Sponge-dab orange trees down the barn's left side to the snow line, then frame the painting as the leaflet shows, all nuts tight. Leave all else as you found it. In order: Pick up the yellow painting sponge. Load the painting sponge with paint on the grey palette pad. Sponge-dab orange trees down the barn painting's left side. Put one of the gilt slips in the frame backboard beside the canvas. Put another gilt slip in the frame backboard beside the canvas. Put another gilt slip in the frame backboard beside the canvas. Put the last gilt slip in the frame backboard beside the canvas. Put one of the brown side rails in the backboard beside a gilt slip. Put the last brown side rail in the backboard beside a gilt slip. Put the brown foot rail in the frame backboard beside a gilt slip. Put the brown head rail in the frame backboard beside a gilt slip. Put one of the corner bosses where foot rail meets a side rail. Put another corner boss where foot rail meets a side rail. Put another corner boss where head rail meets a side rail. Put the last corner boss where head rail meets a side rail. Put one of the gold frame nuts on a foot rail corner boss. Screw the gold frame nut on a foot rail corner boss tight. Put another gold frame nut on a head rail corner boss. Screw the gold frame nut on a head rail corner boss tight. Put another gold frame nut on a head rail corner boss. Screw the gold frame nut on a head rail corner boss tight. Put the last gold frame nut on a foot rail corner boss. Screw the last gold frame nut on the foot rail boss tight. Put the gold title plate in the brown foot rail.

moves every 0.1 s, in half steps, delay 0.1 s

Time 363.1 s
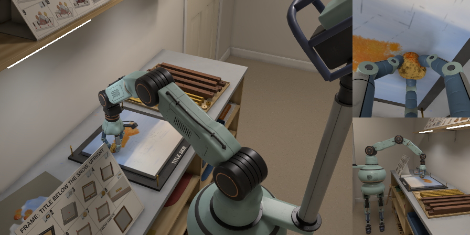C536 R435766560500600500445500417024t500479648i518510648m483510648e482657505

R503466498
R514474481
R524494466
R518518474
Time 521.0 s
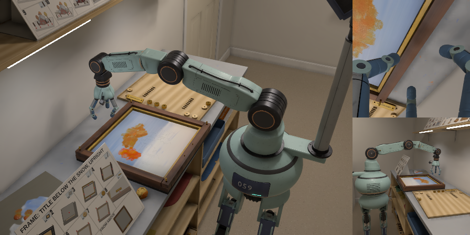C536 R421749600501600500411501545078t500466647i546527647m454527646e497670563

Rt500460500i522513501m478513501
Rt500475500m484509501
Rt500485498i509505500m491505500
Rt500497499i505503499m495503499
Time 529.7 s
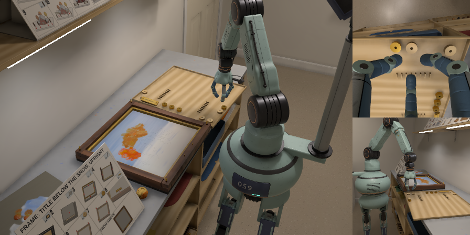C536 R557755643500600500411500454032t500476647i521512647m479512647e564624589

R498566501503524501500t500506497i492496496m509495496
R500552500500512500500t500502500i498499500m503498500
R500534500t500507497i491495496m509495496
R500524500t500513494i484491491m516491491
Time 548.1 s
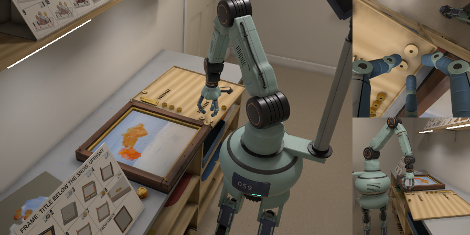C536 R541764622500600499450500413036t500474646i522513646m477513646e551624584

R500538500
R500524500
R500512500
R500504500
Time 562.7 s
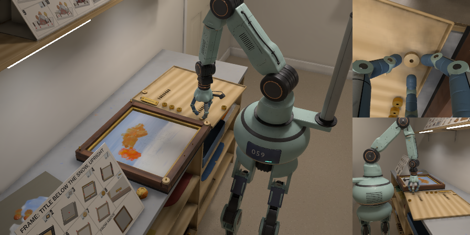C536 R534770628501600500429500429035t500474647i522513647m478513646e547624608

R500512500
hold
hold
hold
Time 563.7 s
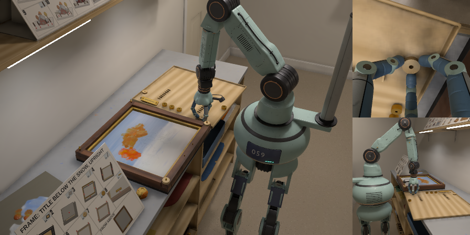C536 R534774628500600500429500429026t500479647i519511647m481511647e545627609

Rt500507497i491495496m508495496
Rt500508496i489494494m511494494
Ri490494495m510494495
hold
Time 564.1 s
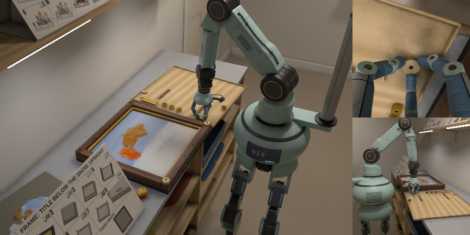C536 R534774628500600500429500429023t500481646i517510646m483510646e545627609

hold
hold
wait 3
R500476500
R497446499
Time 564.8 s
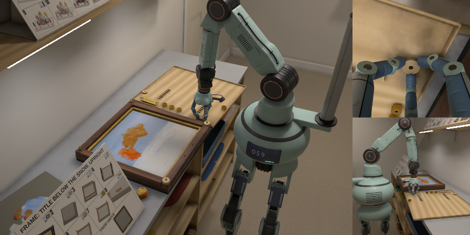C536 R534773628500600500429500429023t500481646i517510646m483510646e545627609

R491416500500498500500
R477402503500492500500
R440422512500482500500
R401454519499472498500
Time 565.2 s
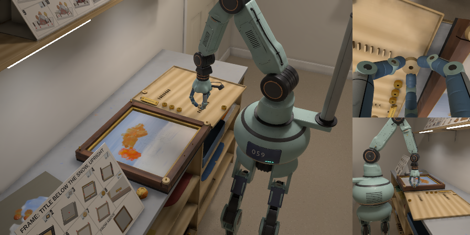C536 R529755629499600500433500426023t500481646i517510646m483510646e555615600

R379480525499468498500
R371494527500466500500
R373498526500464500500
R376500524500464500500
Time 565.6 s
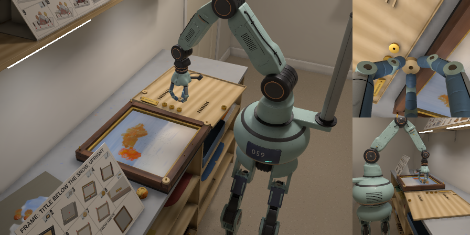C536 R503750634501600500453501412023t500481646i517510646m483510646e548620599

R375500525499464503500
R373500526499466503500
R373500526499466503500
R375500525501464502500
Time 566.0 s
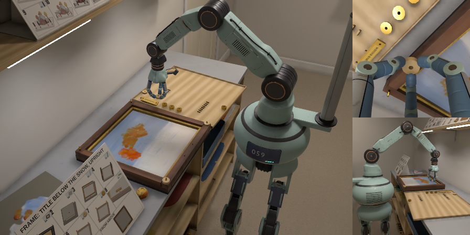C536 R475750640502600500478500403023t500481646i517510646m483510646e535633603

R379500525501466502500
R385500524499468503500
R408502518499474503500
R436502512499482503500
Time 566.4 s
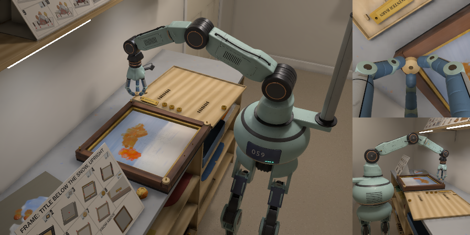C536 R450750645502600500503500400023t500481646i517510646m483510646e523655607

R467500506
R490500503501498502500
hold
R500502500501500502500
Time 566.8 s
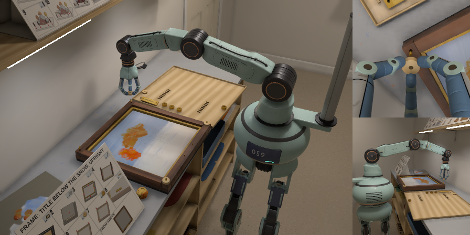C536 R444750646501600500508500400023t500481646i517510646m483510646e519668610

hold
hold
R501516502497500504500
R502532504496500505500
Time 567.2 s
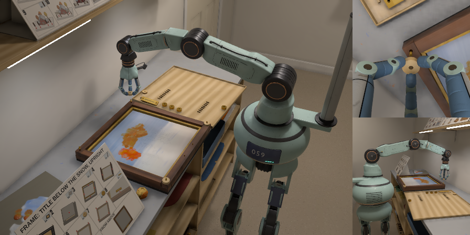C536 R443750646500600500508500400023t500481646i517510646m483510646e519667609

R502534504
R501524502498500501500
R500512500
hold
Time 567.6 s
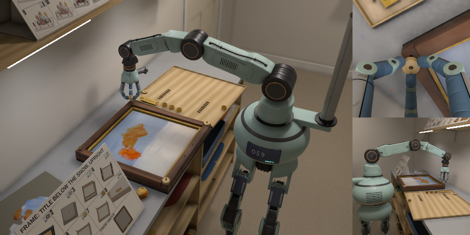C536 R444757647499600498508498400023t500481646i517510646m483510646e519669611

hold
R500500500
R501504502
R501506502
R500508500
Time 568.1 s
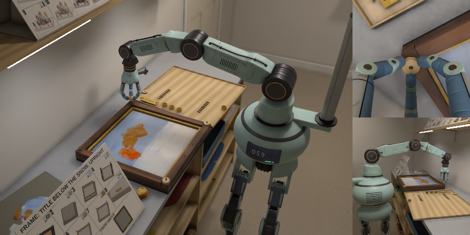C536 R444757647499600498508498400023t500481646i517510646m483510646e519669611

R500510500
R500512500
R500512500
R500512500
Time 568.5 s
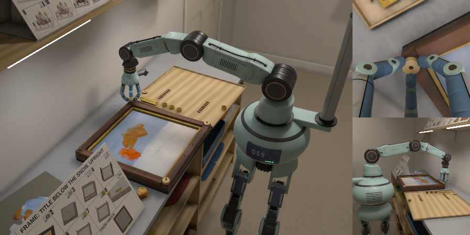C536 R444760647499600498508498400023t500481646i517510646m483510646e519671611

R500512500
R500512500i490496495
R500512500
R500510500
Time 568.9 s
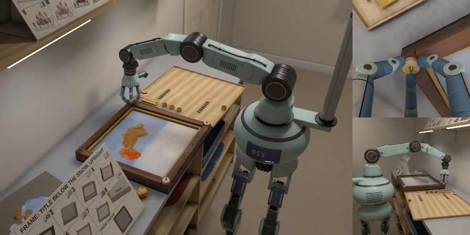C536 R444762647499600498508498400023t500481646i516510646m482510646e518672611

hold
R500500500
hold
hold
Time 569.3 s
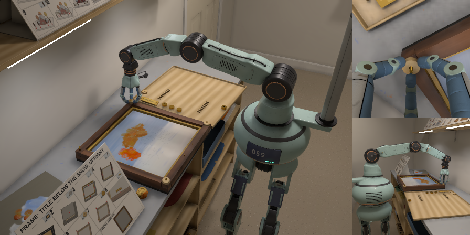C536 R444763647499600498508498400022t500481645i516510645m482510646e518672611

hold
Ri491495496m511494495
hold
Rt500506498i492495497m510495496
Rt500503499i496497498m505497498
Rt500499500i500500499m499500500
Rt500498500i502501500m498501500
Rt500496500i503502500m497502500
Rt500494500i505503500m495503500
Rt500494500i507504501
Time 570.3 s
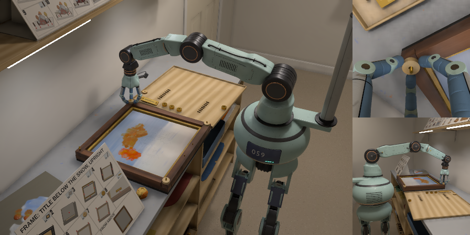C536 R444763647499600498508498400029t500477646i519511645m479511646e518672611

Ri507503501
Ri506503501
Ri505502501m500501500
hold
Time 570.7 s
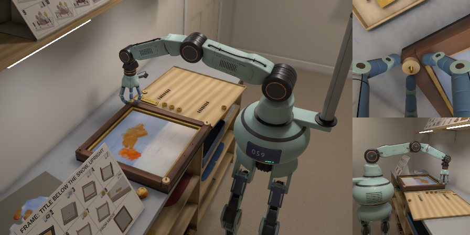C536 R444763647499600498508498400040t500473646i525514646m476513646e518672611

R500484500t500499501
R500458500i502501502
R504446507502506499500i499499500
R511452517504514495500i497499500
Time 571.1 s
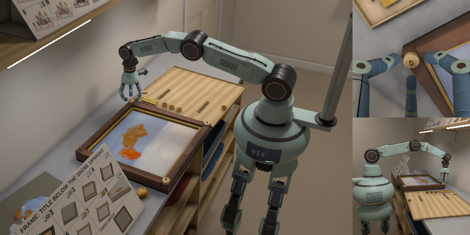C536 R444757647498600498508498400042t500472647i528516647m476514646e519670611

R509468516504514495500
R504488507i498499500
R501498502500502500500
hold
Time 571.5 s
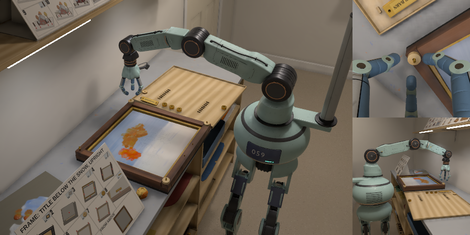C536 R445751650501600501500501400040t500472647i525514647m476514646e520667611

hold
B495500500
B484499499
B469498498
